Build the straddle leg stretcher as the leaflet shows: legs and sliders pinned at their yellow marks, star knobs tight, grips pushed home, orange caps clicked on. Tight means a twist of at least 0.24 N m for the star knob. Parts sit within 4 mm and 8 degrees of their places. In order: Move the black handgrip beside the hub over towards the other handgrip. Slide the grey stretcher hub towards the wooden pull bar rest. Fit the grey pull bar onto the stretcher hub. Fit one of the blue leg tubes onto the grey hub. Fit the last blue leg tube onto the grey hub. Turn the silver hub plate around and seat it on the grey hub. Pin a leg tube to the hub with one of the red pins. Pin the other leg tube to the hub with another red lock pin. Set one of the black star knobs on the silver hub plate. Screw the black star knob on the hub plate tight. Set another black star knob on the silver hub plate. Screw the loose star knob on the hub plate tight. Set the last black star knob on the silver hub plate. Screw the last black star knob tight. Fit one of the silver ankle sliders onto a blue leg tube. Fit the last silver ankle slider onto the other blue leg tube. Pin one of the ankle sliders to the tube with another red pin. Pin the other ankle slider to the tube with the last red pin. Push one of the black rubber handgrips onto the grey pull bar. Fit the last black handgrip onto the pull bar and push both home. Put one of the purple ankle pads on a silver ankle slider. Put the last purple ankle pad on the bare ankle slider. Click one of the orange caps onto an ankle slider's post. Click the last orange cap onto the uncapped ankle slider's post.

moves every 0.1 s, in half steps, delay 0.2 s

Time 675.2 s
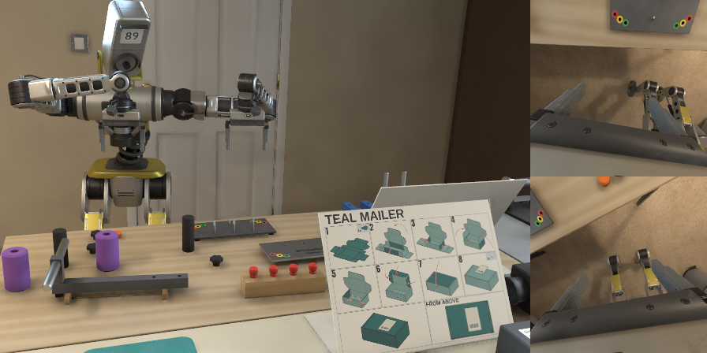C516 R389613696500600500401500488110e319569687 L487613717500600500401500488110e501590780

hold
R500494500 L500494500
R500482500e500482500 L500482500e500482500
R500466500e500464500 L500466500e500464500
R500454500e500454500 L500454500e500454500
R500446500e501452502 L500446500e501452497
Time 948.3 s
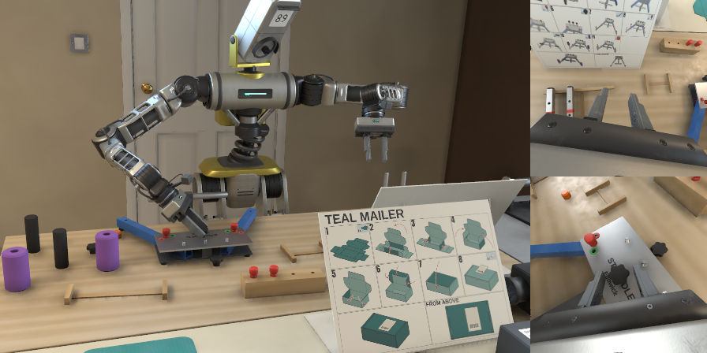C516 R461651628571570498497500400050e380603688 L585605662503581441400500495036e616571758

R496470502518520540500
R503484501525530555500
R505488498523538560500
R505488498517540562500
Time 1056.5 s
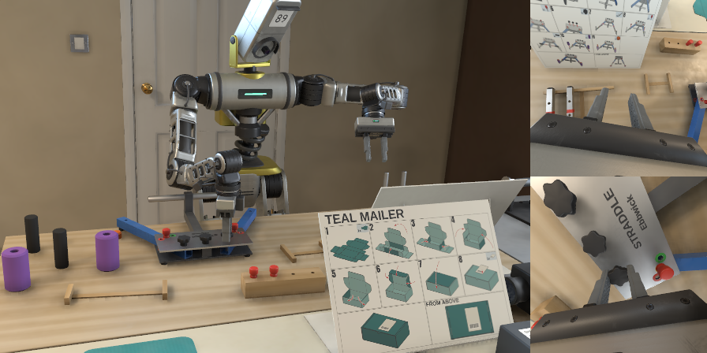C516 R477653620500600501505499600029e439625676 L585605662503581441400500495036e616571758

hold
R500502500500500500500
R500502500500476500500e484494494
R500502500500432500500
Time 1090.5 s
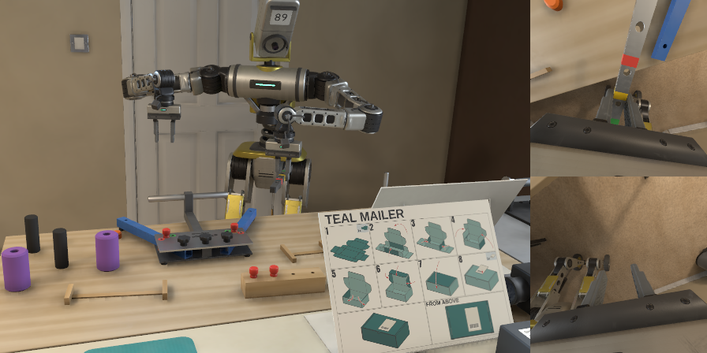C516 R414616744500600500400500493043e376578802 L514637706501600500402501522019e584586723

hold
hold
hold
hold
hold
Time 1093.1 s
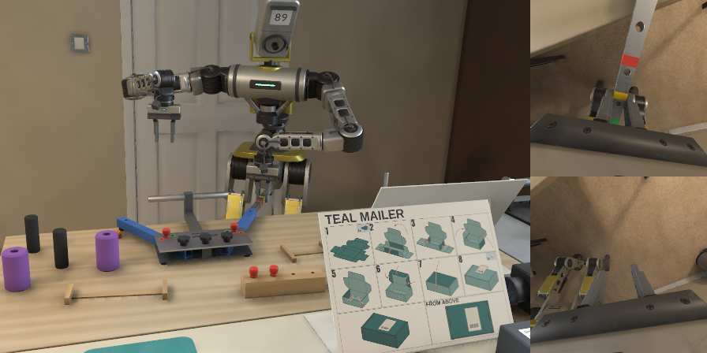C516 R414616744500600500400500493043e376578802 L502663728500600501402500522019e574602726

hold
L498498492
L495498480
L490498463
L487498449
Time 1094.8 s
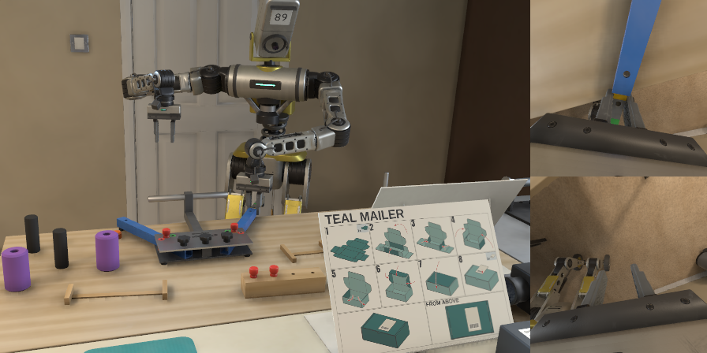C516 R414616744500600500400500493043e376578802 L495663697500600501402500522019e562597722

hold
hold
L501498502
L500498504
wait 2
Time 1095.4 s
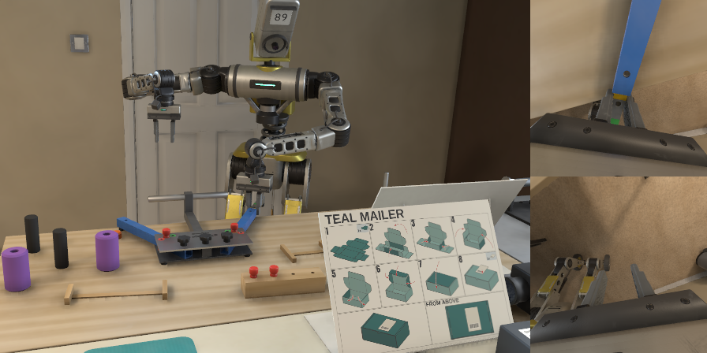C516 R414616744500600500400500493043e376578802 L495663697500600501402500522019e562597722

hold
hold
hold
L500498500500500500517
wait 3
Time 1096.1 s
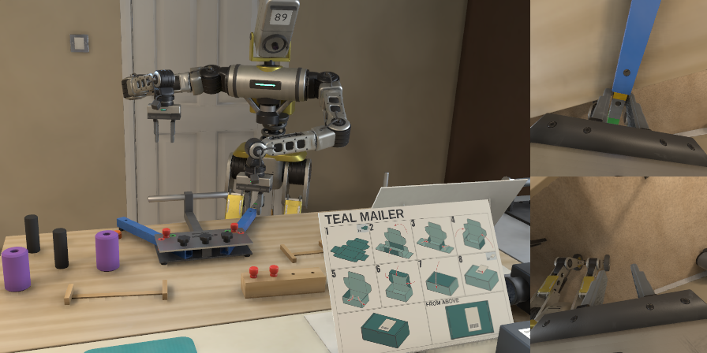C516 R414616744500600500400500493043e376578802 L495663697500600500402500522036e562597722

L502498499
L500488500
L500474500
L501460502
L501458502
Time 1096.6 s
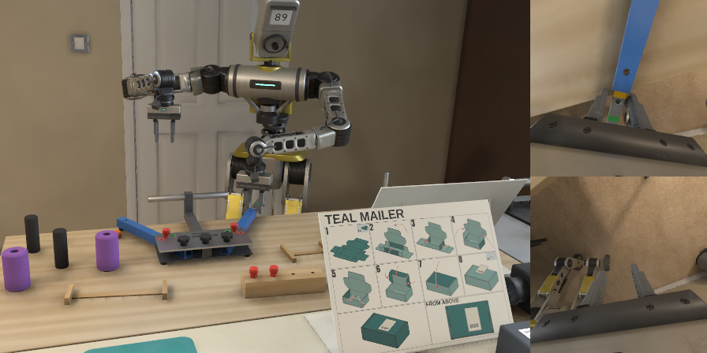C516 R414616744500600500400500493043e376578802 L495660697500600500402500522036e562596721

L500468500
L500482500
hold
hold
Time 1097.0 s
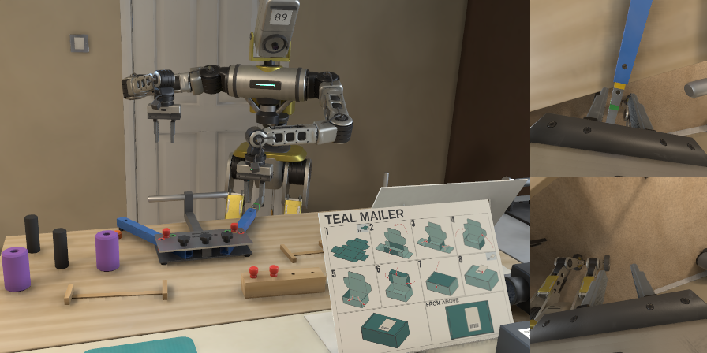C516 R414616744500600500400500493043e376578802 L495653698500600500402500522036e563594721

hold
L511490499500498500500
L526478499500496500500
L556470497500492500500
L586470496500488500500
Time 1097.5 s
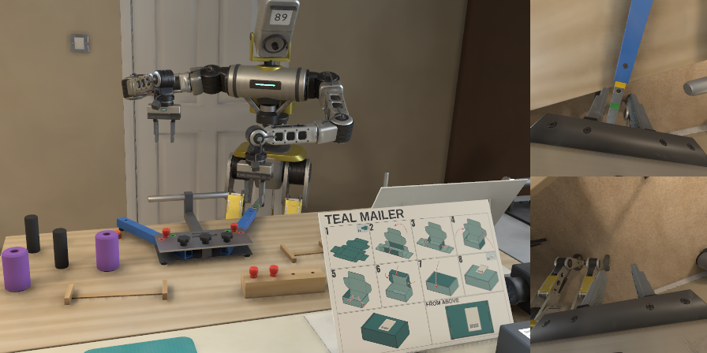C516 R414616744500600500400500493043e376578802 L497651698500600501402500521036e566592720

L608474495500484500500e598480517
L616480498502484499500e602478526
L619484496502484499500e599478534
L619488496500484500503
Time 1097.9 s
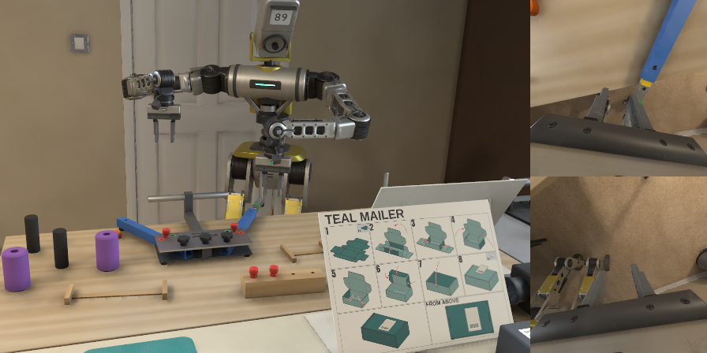C516 R415616744500600500400500493043e376578802 L516645697500600500401500511036e586588724

L618488494500484500500
L619490496501484497500
L619492496501484497500
L619494496500486500504
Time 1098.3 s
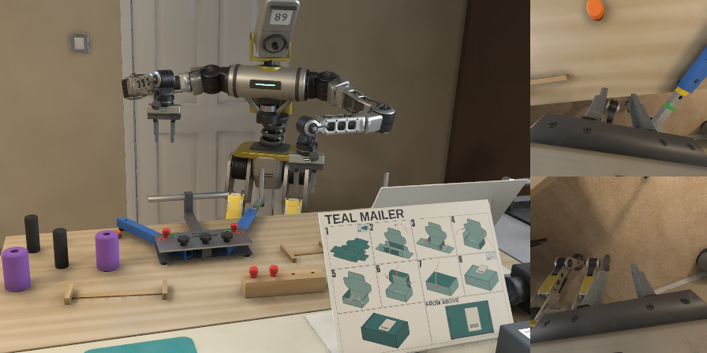C516 R414616744500600500400500493043e376578802 L538643697499600500400499501039e601585732

L619494496500484500500
L621494495499484498500
L621496495500484500500
L619496496500484500500
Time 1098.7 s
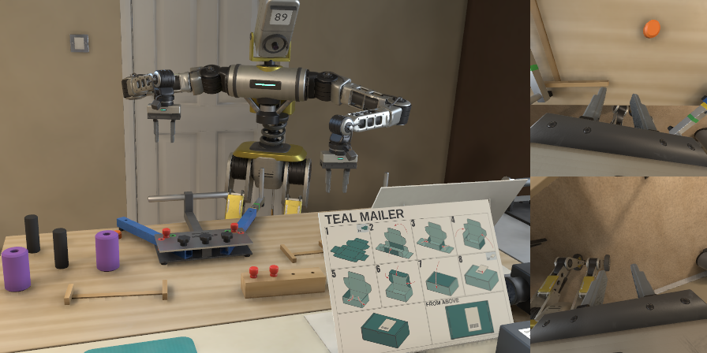C516 R414616744500600500400500493043e376578802 L568641696500600500401500487043e619580749

L619496496500484500500
L618498494499484498500
L614498494499484498500
L604498497500486500500
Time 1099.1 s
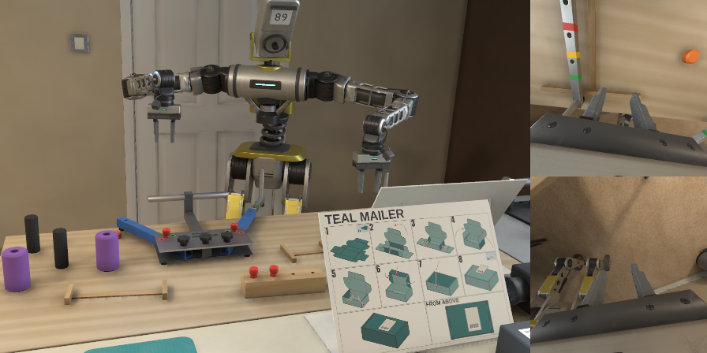C516 R414616744500600500400500493043e376578802 L594640695500600500403500476043e626575760

L578498497500490500500
L548500498499494498500
L522500499
hold
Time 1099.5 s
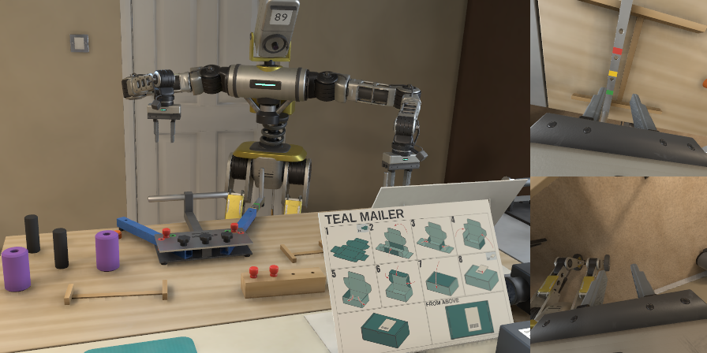C516 R415616744500600500400500493043e376578802 L613640695500600500406500467043e628573765

hold
hold
hold
L500508500
L501518502
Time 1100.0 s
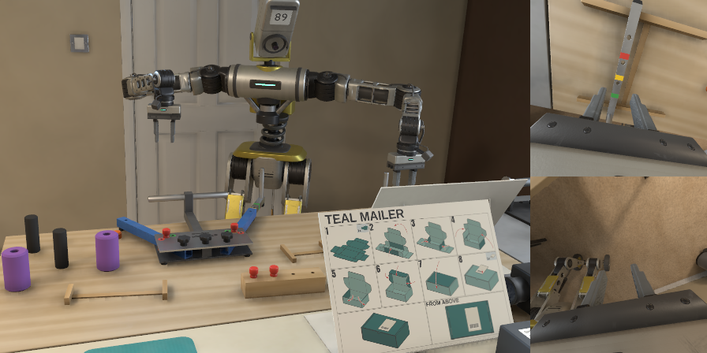C516 R414616744500600500400500493043e376578802 L615640695500600499406500466043e628573765

L502534504503500501500
L501546502
L499558503
L501562502
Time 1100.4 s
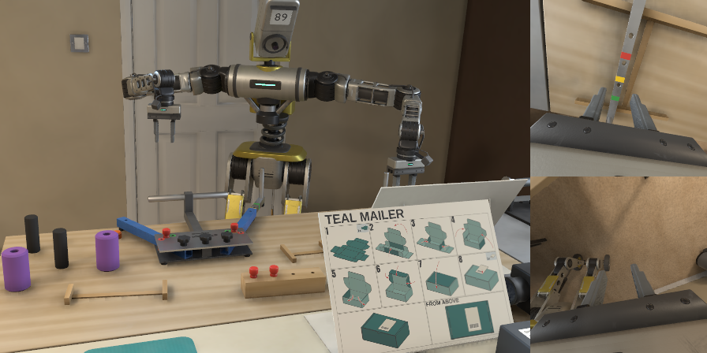C516 R414616744500600500400500493043e376578802 L615646695500600501406500466043e628574764

L500558500e493510485
L500552500
L500536500
L501524502
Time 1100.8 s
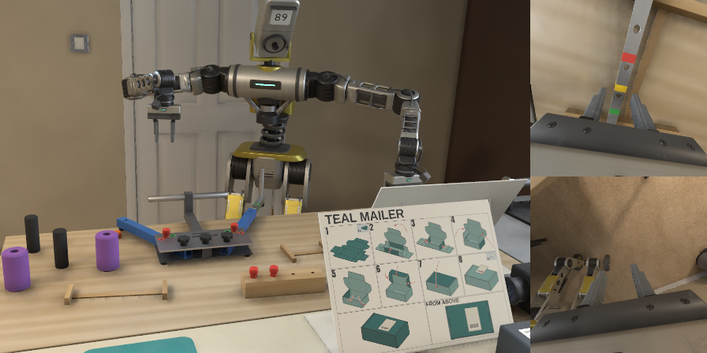C516 R414616744500600500400500493043e376578802 L615659695500600500406500466043e626577761

L500510500
hold
hold
L500500500500500500460
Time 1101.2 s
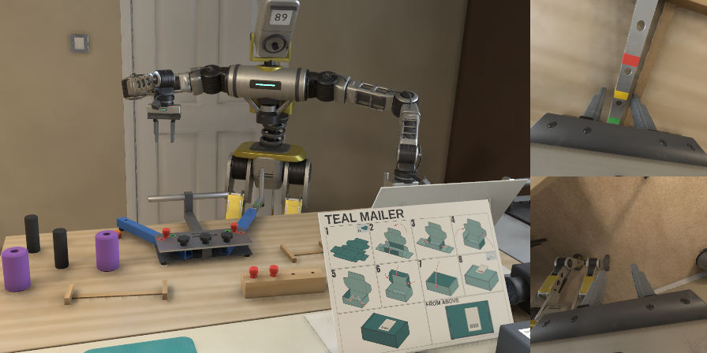C516 R414616744500600500400500493043e376578802 L615662695500600500406500466043e626578760

L500500500500500500460
L500500500500500500462
hold
hold
hold
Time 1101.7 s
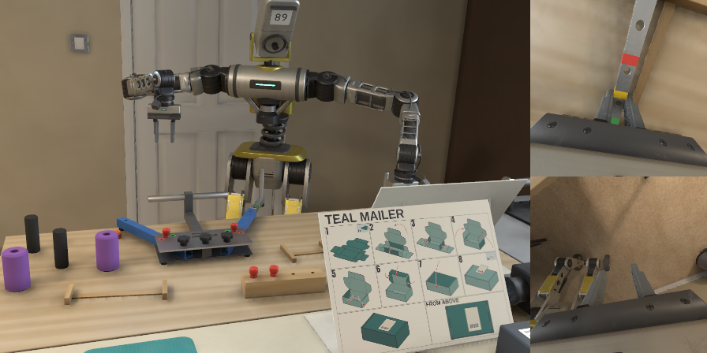C516 R414616744500600500400500493043e376578802 L615662695500600500406500466019e626578760

L500490500
L500476500
L497452499
L488432499
L457426498
L427430498
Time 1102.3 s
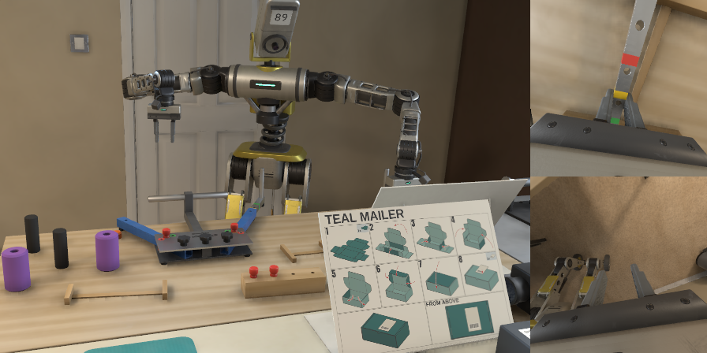C516 R415616744500600500400500493043e376578802 L615655695500600500406500466019e627576762

L409438498
L403442496
L402446497
L402448497
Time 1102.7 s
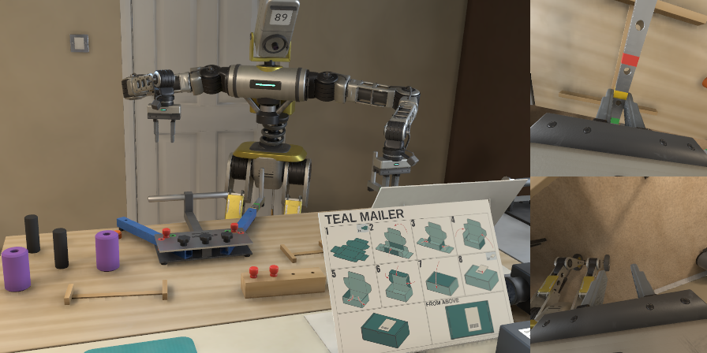C516 R414616744500600500400500493043e376578802 L599641695500600500406500466019e626575759

L400448497
L400450497e468502449
L400450497e461496443
L400452497500502500500
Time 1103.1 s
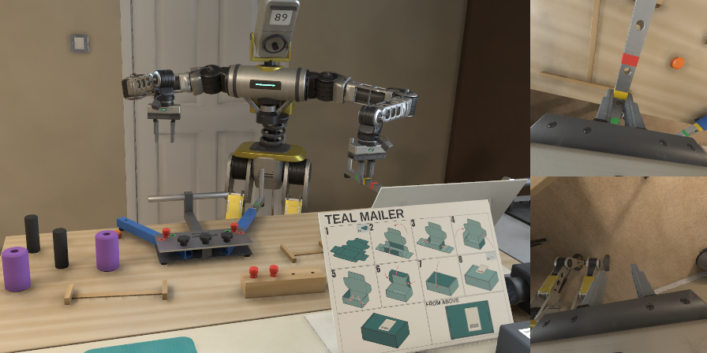C516 R415616744500600500400500493043e376578802 L578630694500600500406500466019e620576749

L402454497
L411458497
L433468498
L458478499
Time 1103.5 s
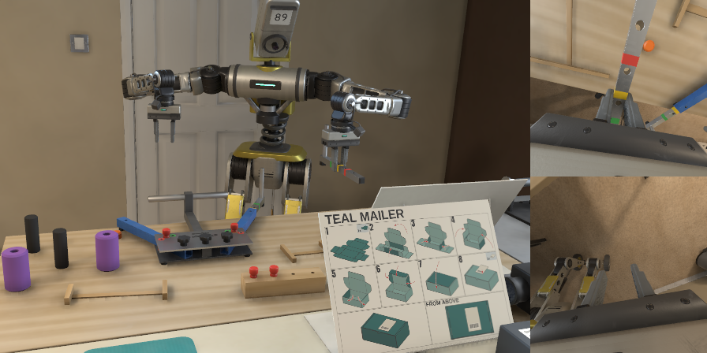C516 R414616744500600500400500493043e376578802 L556620693500600500406501467019e610576737

L479488498
L494496501
hold
hold
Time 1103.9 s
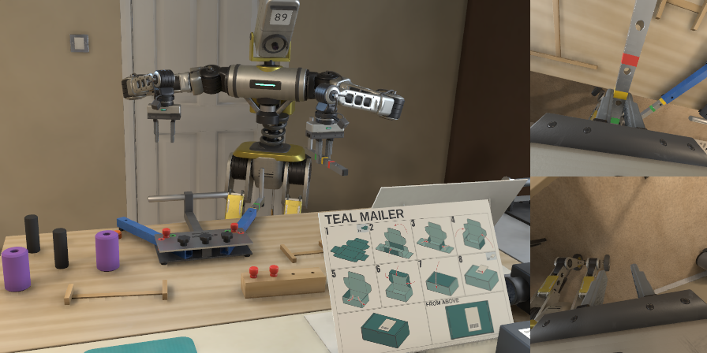C516 R414616744500600500400500493043e376578802 L548616693500600500406500467019e606575733

L500498500
hold
B498500496
B492500483
B483500466
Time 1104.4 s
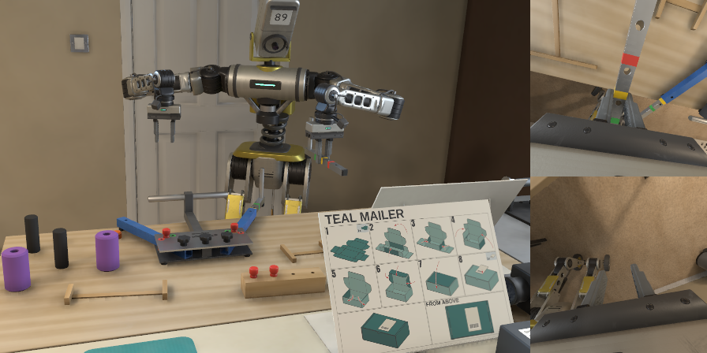C516 R414616744500600500400500493043e376578803 L548617693500600500406500467019e606576733

R498498505 L497496503 B475501451
B469502441
L498498501 B466502435
B466502435
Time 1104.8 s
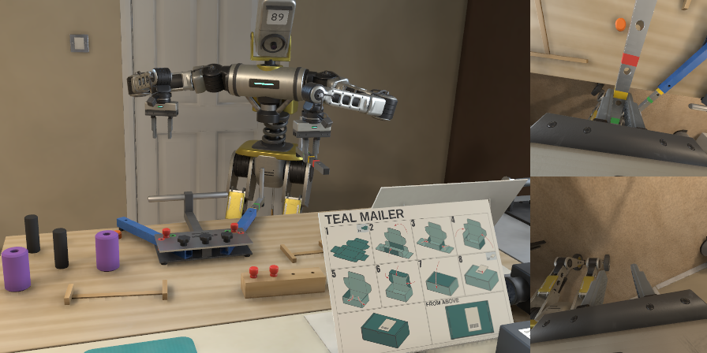C516 R408616767500600500400500507043e378578830 L533616698500600500402500480019e596576730

B469502441
B475501452
B483501467
R499502498 L501498497 B493500484
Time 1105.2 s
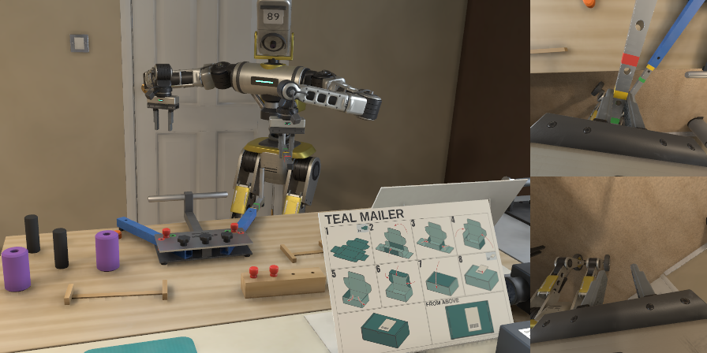C516 R405616795500600500403500523043e385578859 L518616707500600500400500496019e586576728

B504500491
R500502496 L503498497 B516500483
R498502496 L499500498 B528499466
L496500500 B540498451
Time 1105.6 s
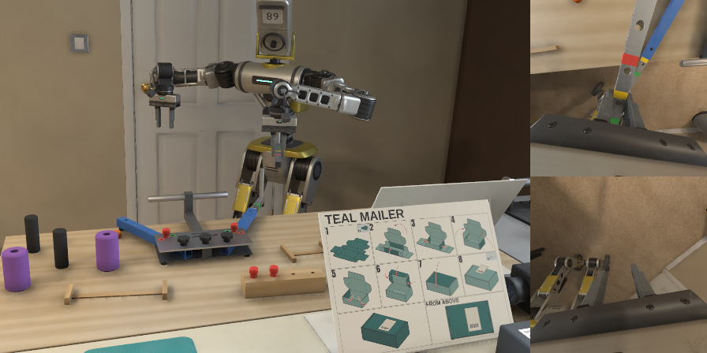C516 R404616803500600500404500529043e388578871 L510616707500600500400500503019e578576724

R496502502 B548497440
B554497433
L498498501 B557497429
B557496429
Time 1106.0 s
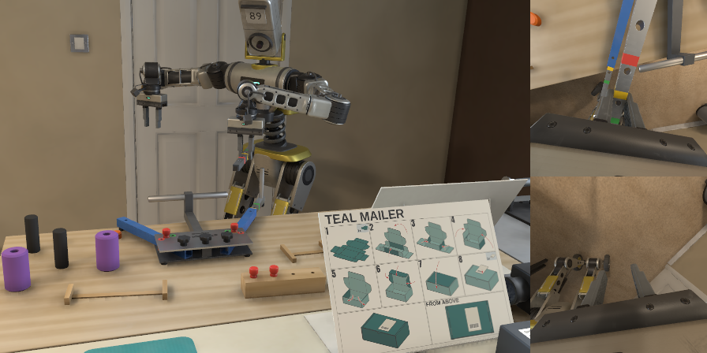C516 R388616806500600500411500545043e385578876 L476617693500600500402500520019e546576699

B554496432
B548497440
R501498502 B539498450
B528499464
